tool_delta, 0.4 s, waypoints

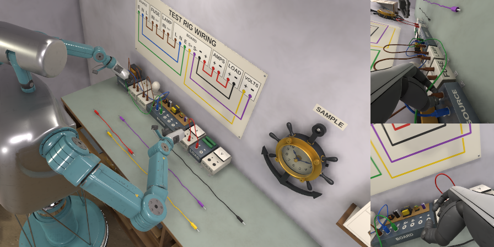R 68 1008 890, -25 50 83, 96 0 28, 13, tips 17 27 107, 17 67 108, 7 43 74. L -178 1069 1276, 32 82 47, -83 1 55, 0, tips 9 -35 124, 17 -54 125, 7 -45 63. Base. Camera 1136, 10 73 67, 99 -13 0

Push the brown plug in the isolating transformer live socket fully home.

R500501501500500500501t500500500i500500500m500500500 L497500498499501501500t509476490i504523489m500500500 B500500500
